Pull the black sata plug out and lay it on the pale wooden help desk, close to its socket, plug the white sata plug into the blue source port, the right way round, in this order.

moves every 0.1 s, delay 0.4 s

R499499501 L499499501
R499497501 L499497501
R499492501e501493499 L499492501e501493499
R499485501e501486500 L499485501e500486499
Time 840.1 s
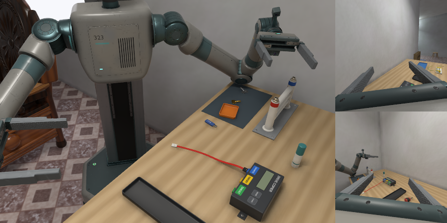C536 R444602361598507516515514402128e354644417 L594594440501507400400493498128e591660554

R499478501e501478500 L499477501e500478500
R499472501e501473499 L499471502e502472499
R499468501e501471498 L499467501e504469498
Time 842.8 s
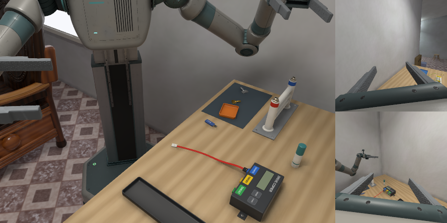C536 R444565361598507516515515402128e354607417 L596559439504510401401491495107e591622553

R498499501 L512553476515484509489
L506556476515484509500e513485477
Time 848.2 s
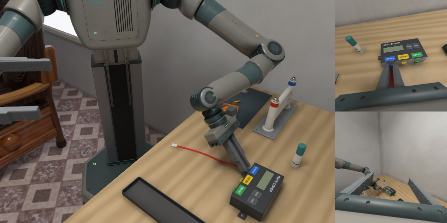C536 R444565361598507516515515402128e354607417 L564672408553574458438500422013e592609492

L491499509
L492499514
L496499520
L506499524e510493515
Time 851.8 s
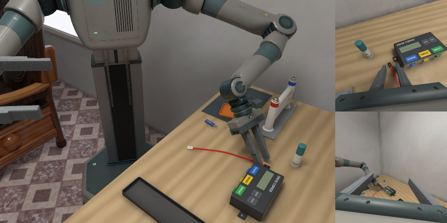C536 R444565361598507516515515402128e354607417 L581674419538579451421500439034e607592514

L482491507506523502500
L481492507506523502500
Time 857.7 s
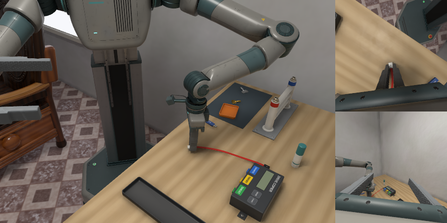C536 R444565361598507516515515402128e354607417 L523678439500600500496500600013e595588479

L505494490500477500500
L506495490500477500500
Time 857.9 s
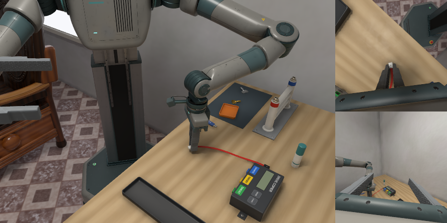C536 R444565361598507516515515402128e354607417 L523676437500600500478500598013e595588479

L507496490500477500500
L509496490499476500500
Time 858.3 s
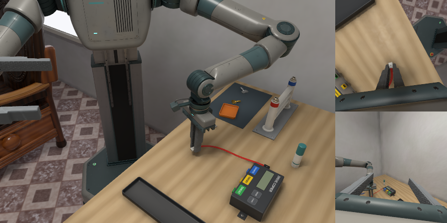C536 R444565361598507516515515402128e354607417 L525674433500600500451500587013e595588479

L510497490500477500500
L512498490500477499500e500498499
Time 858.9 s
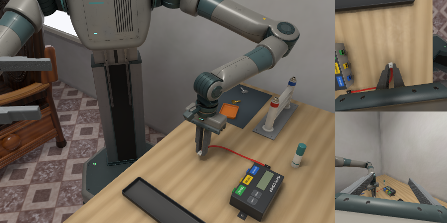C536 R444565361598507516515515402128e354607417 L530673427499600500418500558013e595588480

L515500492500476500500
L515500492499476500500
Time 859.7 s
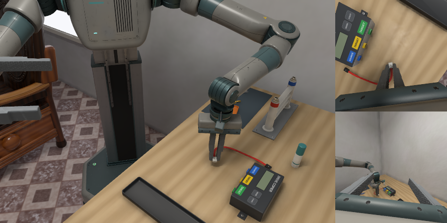C536 R444565361598507516515515402128e354607417 L541673420500600500400500502013e597589483

L517501495500477500500e501498501
L517501494500477500500
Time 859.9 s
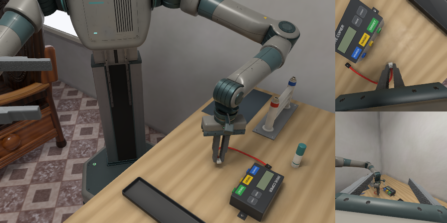C536 R444565361598507516515515402128e354607417 L544673419500600500401500488013e597589483

L516501494500476500500
L515501495500476500500
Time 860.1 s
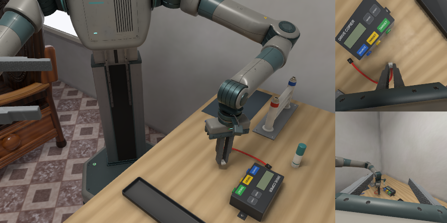C536 R444565361598507516515515402128e354607417 L547673417500600500404500473013e597589484

L515500496500477500500
L514500496499478500500
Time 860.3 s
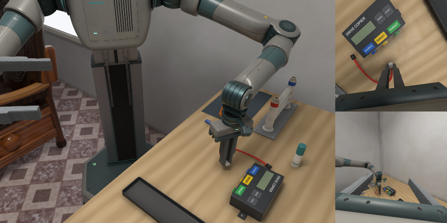C536 R444565361598507516515515402128e354607417 L550674416500600500408500460013e598589485

L513500496499479500500
L512500495500483500500
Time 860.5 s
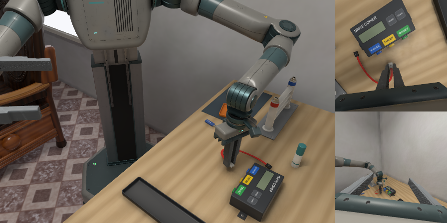C536 R444565361598507516515515402128e354607417 L553674415500600500415500447013e598589485

L511499495500488500500
L507499496
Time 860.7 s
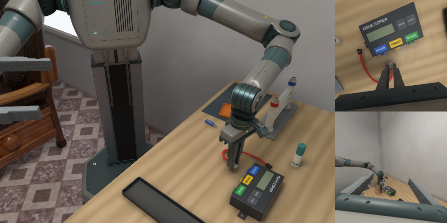C536 R444565361598507516515515402128e354607417 L555674414500600500422500438013e598589486

L503499498500497499500
hold
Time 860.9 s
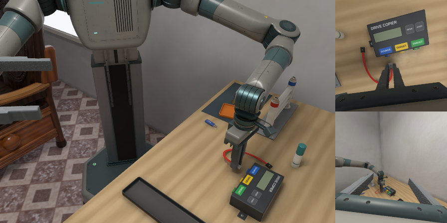C536 R444565361598507516515515402128e354607417 L558674413500600500433499426013e599589487

hold
hold
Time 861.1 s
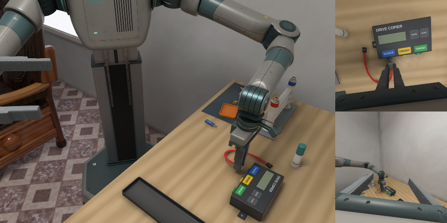C536 R444565361598507516515515402128e354607417 L559674412500600500437500422013e598589487

hold
hold
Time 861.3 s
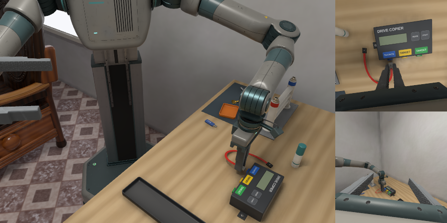C536 R444565361598507516515515402128e354607417 L560674412500600500439500421013e598589486

hold
hold
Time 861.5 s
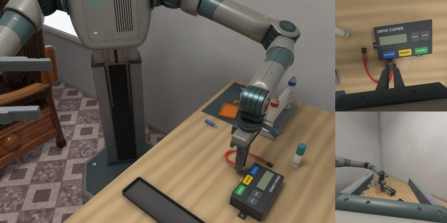C536 R444565361598507516515515402128e354607417 L560674412500600500439500420013e598590486

hold
hold
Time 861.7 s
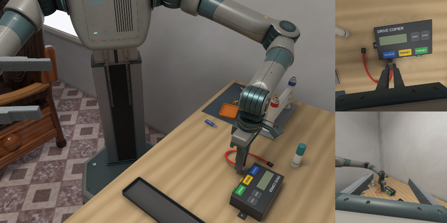C536 R444565361598507516515515402128e354607417 L560674412500600500439500420013e598590486

hold
hold
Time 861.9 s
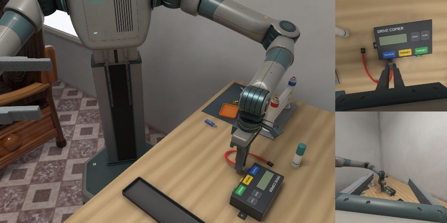C536 R444565361598507516515515402128e354607417 L560674412500600500439500420013e598590486

hold
hold
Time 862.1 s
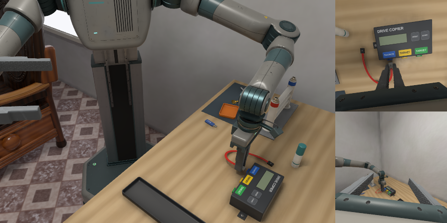C536 R444565361598507516515515402128e354607417 L560674412500600500439500420013e598590486

hold
hold
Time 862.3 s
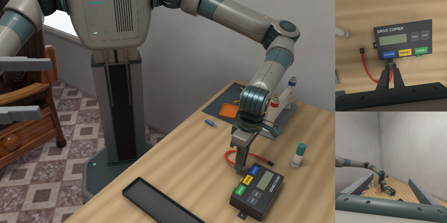C536 R444565361598507516515515402128e354607417 L560674412500600500439500420013e598590486

hold
hold
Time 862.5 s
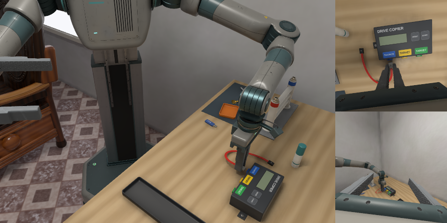C536 R444565361598507516515515402128e354607417 L560674412500600500439500420013e598590486

hold
hold
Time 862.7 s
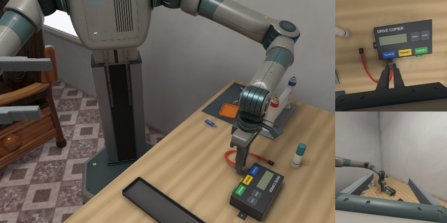C536 R444565361598507516515515402128e354607417 L560674412500600500439500420013e598590486

hold
hold
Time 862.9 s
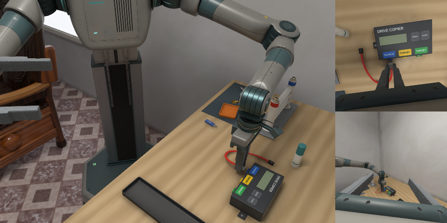C536 R444565361598507516515515402128e354607417 L560674412500600500439500420013e598590486

hold
L502499499
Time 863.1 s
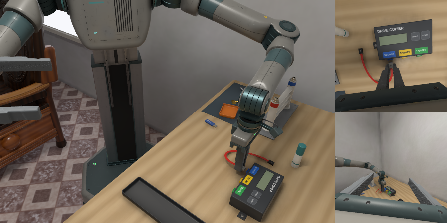C536 R444565361598507516515515402128e354607417 L560674412500600500439500420013e598590486

L504499497
L504499496
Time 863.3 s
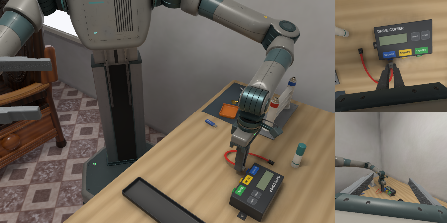C536 R444565361598507516515515402128e354607417 L560674412500600500439500420013e598590486

L504499497
L503499498
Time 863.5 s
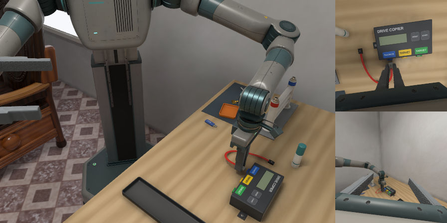C536 R444565361598507516515515402128e354607417 L560674412500600500439500420013e598590486

L504498498
L504498498
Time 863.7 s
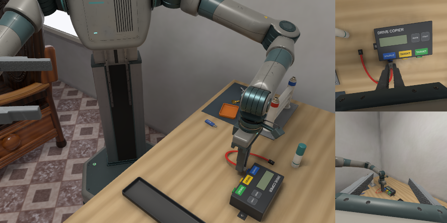C536 R444565361598507516515515402128e354607417 L561674411500600500439500420013e598589486

L505498497
L507498496
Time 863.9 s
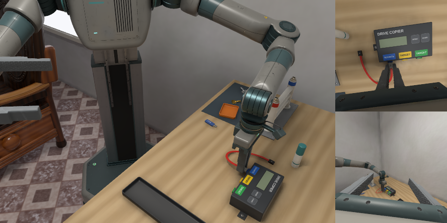C536 R444565361598507516515515402128e354607417 L562675410500600500439500421013e598590486

L508498494
L509498494
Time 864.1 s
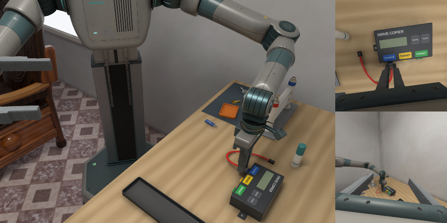C536 R444565361598507516515515402128e354607417 L562675410500600501439500421013e598590485

L510498493498499499500
hold
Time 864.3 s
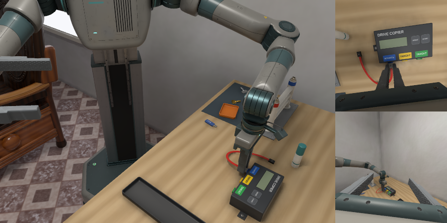C536 R443565361598507516515515402128e354607417 L562675410499600501439500421013e598590485

hold
hold
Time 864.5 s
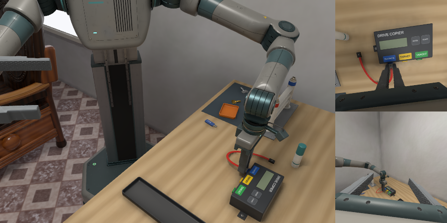C536 R443565361598507516515515402128e354606417 L563675410499600502439501421013e598590485

hold
L505498497
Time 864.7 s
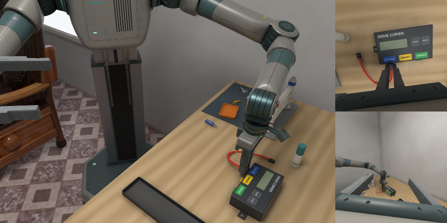C536 R443565361598507516515515402128e354606417 L563675409498600502439500421013e597590485

L502499499
L500499501
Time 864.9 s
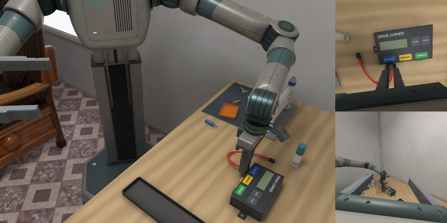C536 R443565361598507516515515402128e354606417 L563675409498600502439500421013e597590485

L498499502
hold
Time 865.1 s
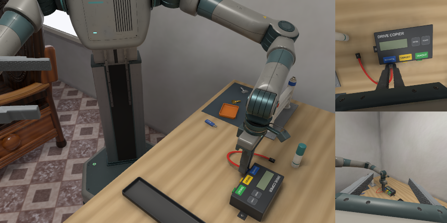C536 R443565361598507516515515402128e354606417 L563675409498600502439500421013e597590485

hold
hold
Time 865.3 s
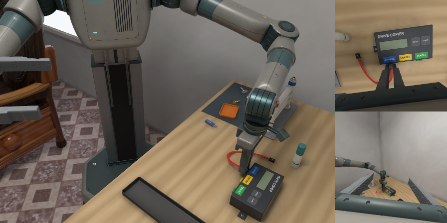C536 R444565361598507516515515402128e354606417 L563675409499600501439500420013e598590485

hold
L499498501
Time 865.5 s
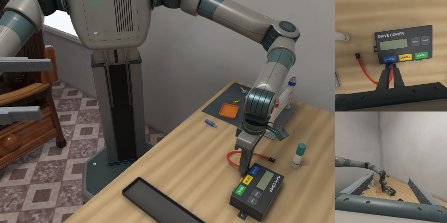C536 R444565361598507516515515402128e354606417 L563675409500600500440500420013e598590485

L500498501500500500519
hold
hold
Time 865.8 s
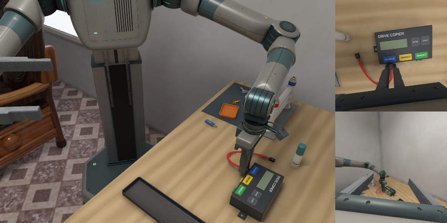C536 R444565361598507516515515402128e354607417 L563675409500600500440500420013e598590486

hold
L500498500
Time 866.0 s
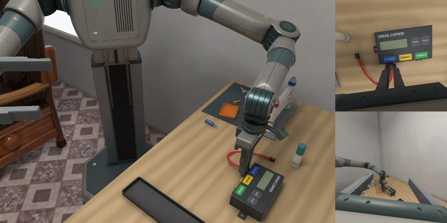C536 R444565361598507516515515402128e354607417 L563675409500600500440500420018e598590486

L499491501
L497483503500500500514
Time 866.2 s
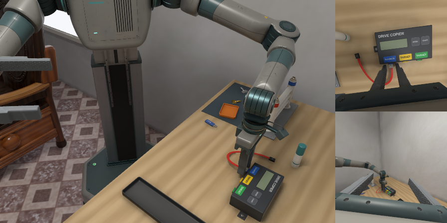C536 R444565361598507516515515402128e353607417 L563674409500600500440500420032e598590486

L493473506
L488467510500500500514
L483461513
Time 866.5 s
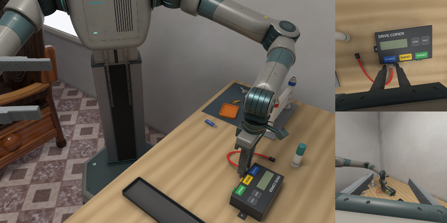C536 R444565361598507516515515402128e354607417 L563674409500600500440500420032e598589486

L479459517500500500514e504483500
L477461519
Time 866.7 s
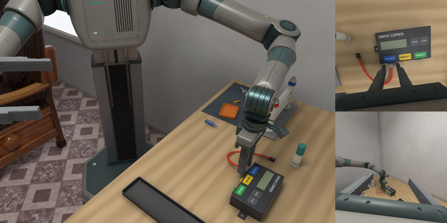C536 R444565361598507516515515402128e354607417 L563673409500600500440500420037e598588486

L477464518501500500514
L480471516
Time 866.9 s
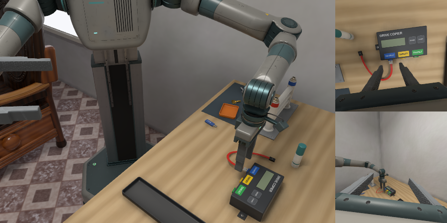C536 R444565361598507516515515402128e354607417 L561667411500600499440499420060e599586487

L483477513
L489486508
